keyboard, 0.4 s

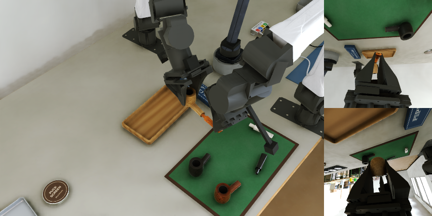R 42 664 613, 35 80 -49, 81 0 58, 36. L 112 668 515, -42 84 35, -80 -16 -58, 13. Camera 772, -3 75 66, 100 4 0

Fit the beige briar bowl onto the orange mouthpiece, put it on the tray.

R> a1 f1 w1 x5 L> a2 w4 l1 x5
